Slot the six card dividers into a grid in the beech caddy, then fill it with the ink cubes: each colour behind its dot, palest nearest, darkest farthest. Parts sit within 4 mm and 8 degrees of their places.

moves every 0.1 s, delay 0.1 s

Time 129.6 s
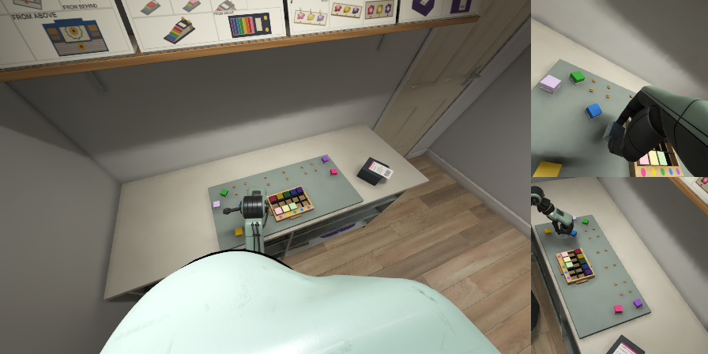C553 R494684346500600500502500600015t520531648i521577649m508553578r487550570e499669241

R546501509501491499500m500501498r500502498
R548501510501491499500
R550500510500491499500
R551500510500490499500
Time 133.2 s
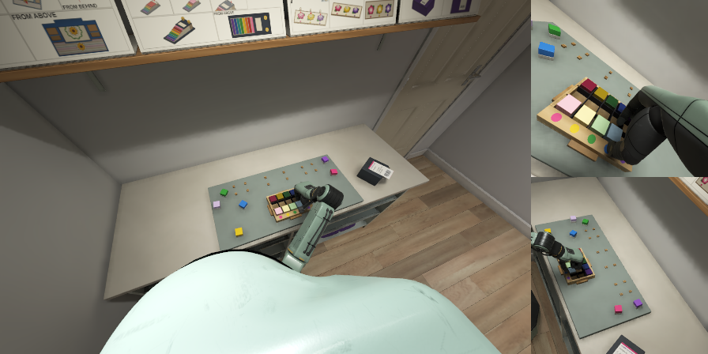C553 R547692357501600500468500595024t519525648i520582650m508554576r487552567e515665264

R473489500t500500501i499504500r500499507
R459494500500502500500m500500507r500499507
R450498500m500500503r500499506
R447500500500502500500i500501500m500500503r500498505
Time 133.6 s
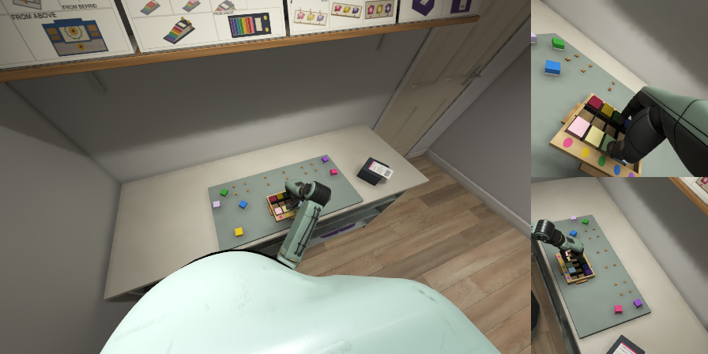C553 R533688357501600500470501596025t519525649i519586650m508553584r487550575e510666262

R446501500m500500503
R446501500500502501500
R446500499m500500503
R445500499501501501500
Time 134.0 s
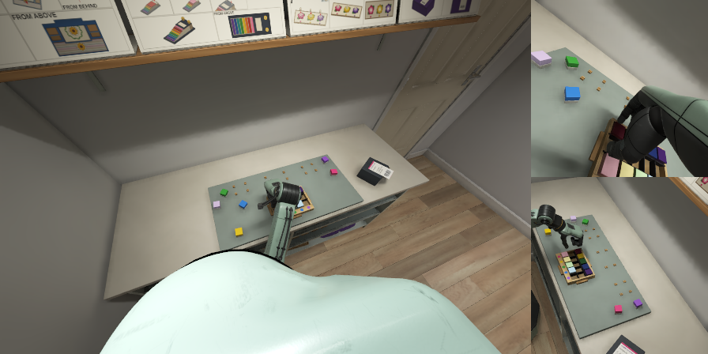C553 R509688357501600499473501596026t519525649i519587650m508553587r487548579e503668256

R445500500501502501500m500500502
R445500500
R445500500500502500500
R446500500
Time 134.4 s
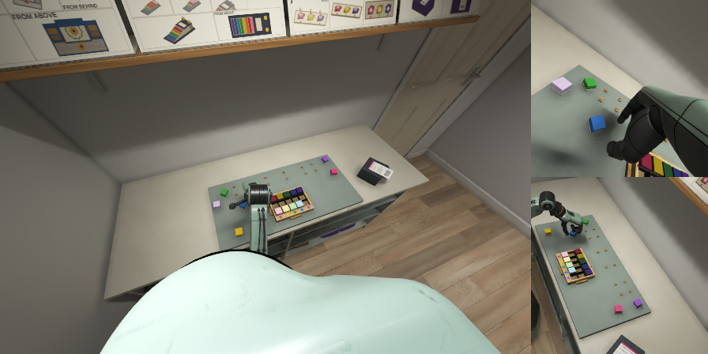C553 R484688357501600500476500597026t519525649i520587650m508552589r487548579e499669252

R446500500501501501500
R446500500501502501500
R447500500500502501500
R451501500
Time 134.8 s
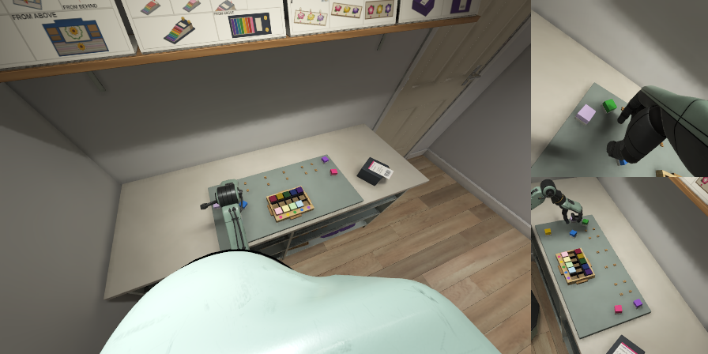C553 R460688357501600501479500598026t519525649i520587650m508552589r487548579e495668254

R459502500500501501500
R474506500
R487510500
R496508500
